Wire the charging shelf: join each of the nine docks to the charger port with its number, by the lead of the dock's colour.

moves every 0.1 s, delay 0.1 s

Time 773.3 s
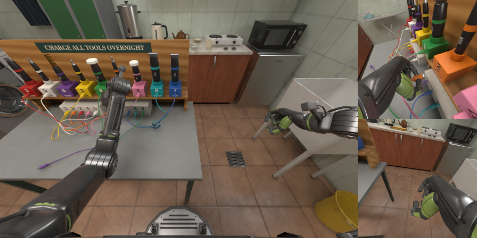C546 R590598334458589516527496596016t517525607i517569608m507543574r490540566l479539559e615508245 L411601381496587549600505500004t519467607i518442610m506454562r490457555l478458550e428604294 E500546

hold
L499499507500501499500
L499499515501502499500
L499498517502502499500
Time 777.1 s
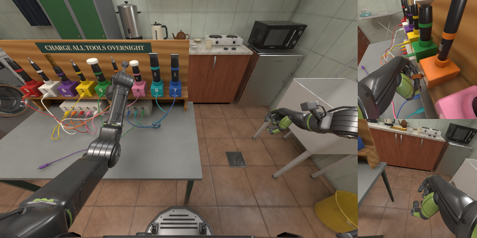C546 R590598334458589516527496596016t517525607i517569608m507543574r490540566l479539559e615508246 L411601394497586551600503500002t516463606i518438610m506454562r490457556l478458551e431596301 E500546

L501499501500494500500
L502498501500493500500
L502498501501493500500
L502498502501495500500
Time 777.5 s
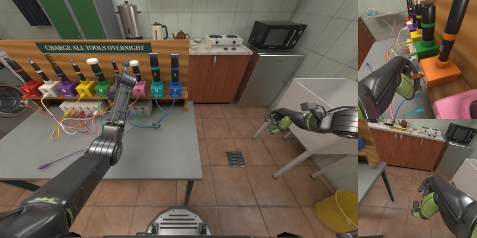C546 R590598334458589516528496596016t517525607i517569608m507543574r490540566l479539559e615508246 L412601394492586551599503510002t516463605i518438610m506454562r490457556l478458551e434594302 E500546

L502498503500497500500t507473480
L502497504500498500500
L502498505t507473478i509535471
L501499506501499500500
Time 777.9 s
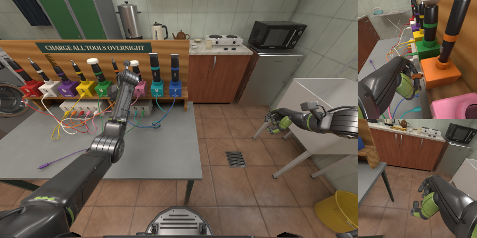C546 R590598334458589516528496596016t517525607i517569608m507543574r490540566l479539559e615508246 L412601394490586550599503514001t515462605i518437610m506454562r490457556l478458551e435592304 E500546

L500500507
L500501507
L499502506
L500500506500499500500t507475481i509536471
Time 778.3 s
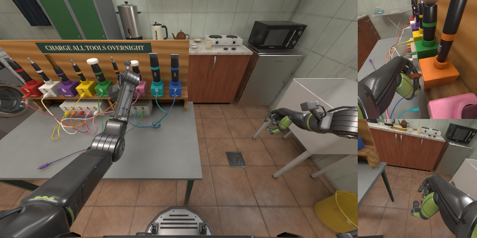C546 R590598334458589516528496596016t517525607i517569608m507543574r490540566l479539559e615508246 L412602396490586550599503515000t515460603i517436610m506454562r490457556l478458551e435591304 E500546

L500497505500498500500
L500496505500500500500
L500496505501502500500
hold
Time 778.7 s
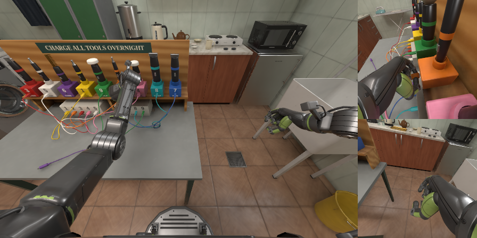C546 R590598334458589516527496596016t517525607i517569608m507543574r490540566l479539559e615508246 L412602396490586550599503516000t514460603i517436610m506454562r490457556l478458551e436590305 E500546

hold
L500497504500501500500
hold
hold
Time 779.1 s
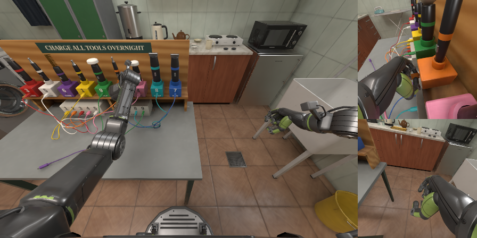C546 R590598334458589516527496596016t517525607i517569608m507543574r490540566l479539559e615508246 L412602396490586550599503515000t514460603i517436610m506454562r490457556l478458551e436590305 E500546

L499498502
L499498501
L498498500501502500500
L498497500
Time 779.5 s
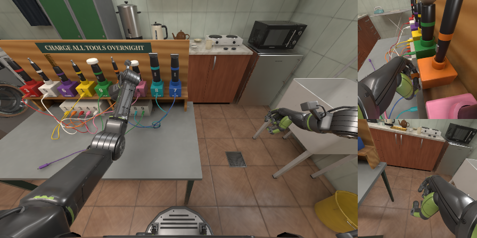C546 R590598334458589516528496596016t517525607i517569608m507543574r490540566l479539559e615508246 L412601396491586550599503514000t515460604i517436610m506454562r490457556l478458551e436591304 E500546

L498497499500501500500
L498497499
hold
hold
Lt503486492i504522489
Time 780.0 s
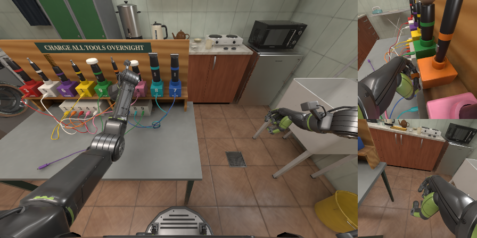C546 R590598334458589516528496596016t517525607i517569608m507543574r490540566l479539559e615508245 L412601396491586550599502513000t515460604i517436610m506454562r490457556l478458551e435591304 E500546

L499497499t499500500i500501500
Lt500502500i500498500
L500499499t500504500i499495499
L499499494t501508500i499495498m500501503r500501502l500501501
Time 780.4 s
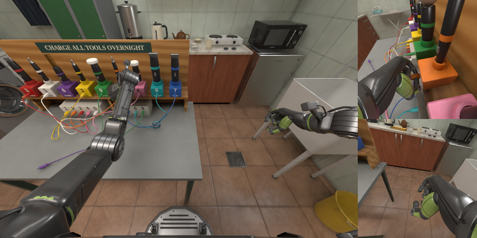C546 R590598334458589516527496596016t517525607i517569608m507543574r490540566l479539559e615508245 L412601396491586550599503513004t515463604i517434610m506454562r490457556l478458551e435591304 E500546

L497498490t502509501m500502507r500500504l501502505
L495498492t502506501i500500498m500502507r500501504l500501503
L496499496i501503499m500501507r500502506l500502505
Lt501501501m500500505r500502505l500501504
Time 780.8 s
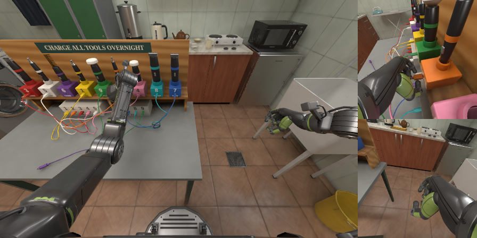C546 R590598334458589516528496596016t517525607i517569608m507543574r490540566l479539559e615508245 L411601393491586550599503513012t517471605i517432608m506457570r490458561l478460555e434593303 E500546

Li500502500m500500504r500500503
Lt500496501i500505500r500500503l501500503
Lt500496500
Li501505500r500501502
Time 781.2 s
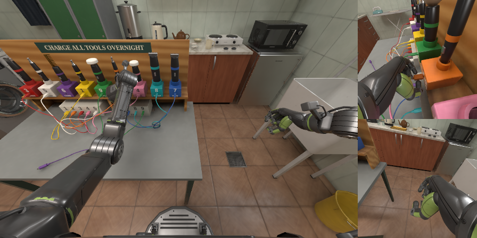C546 R590598334458589516528496596016t517525607i517569608m507543574r490540566l479539559e615508245 L411601393491586550599503513007t517469606i518437608m507457574r490459565l479461559e434593302 E500546

Lt500498500
Li500500499
Lt501498500
Lt501497500i500499500
hold
Lt501496498i501506498r500500499l500500499
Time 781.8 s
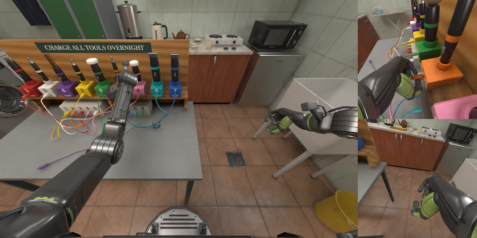C546 R590598334458589516527496596016t517525607i517569608m507543574r490540566l479539559e615508245 L411601393491586550599503513004t518465607i518437608m507457574r490460566l479461560e434593302 E500546

Lt502485490i503517490m500500498r500500497l500500498
Lt504475481i506526481m500500497l500500497
Lt504472479i505527479m500500497r500500497
Lt504471478m500500497r500500497l501499497
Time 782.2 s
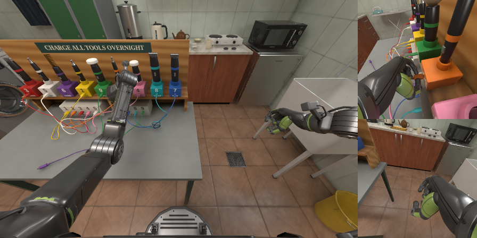C546 R590598334458589516528496596016t517525607i517569608m507543574r490540566l479539559e615508245 L411601393491586550599503513002t518465606i520439607m507457572r490460564l479461558e434593302 E500546

L498499499500500500500t505471477i506527478m500500497
Lm500500497r500500497l501499498
Li506528478m500500497r500500497l500500498
hold
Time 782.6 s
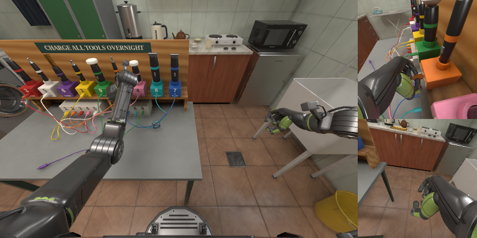C546 R590598334458589516528496596016t517525607i517569608m507543574r490540566l479539559e615508245 L411601393491586550599503513001t517464607i518438608m507457568r491460560l479460555e434593302 E500546

L498500498500500500500m500500497r499499497l500500498
L498500500500503500500
L499500501500505500500
L499499503m500499498r500499499l500499498
